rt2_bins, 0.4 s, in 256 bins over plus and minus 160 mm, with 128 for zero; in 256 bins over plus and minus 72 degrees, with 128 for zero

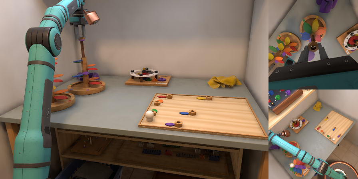R 863 125 351, 0 -1 -100, 85 -53 1, 32. Base. Camera -456 -512 456, 93 22 -31, 21 -98 -4

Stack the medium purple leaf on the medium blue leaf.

0 128 128 102 139 121 128 186 128 128 128
